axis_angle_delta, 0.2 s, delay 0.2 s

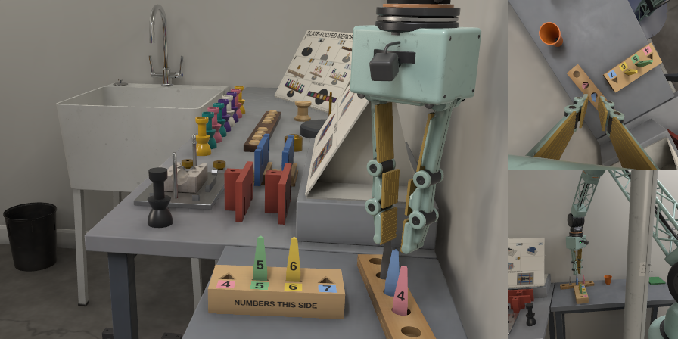R 749 331 109, 0 0 -100, -78 62 0, 26. Camera 664 -353 375, -13 95 -28, 99 14 1

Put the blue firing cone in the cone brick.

position: 0.0 0.1 -3.5; rotation: 0.03 -0.08 -1.00 0.5
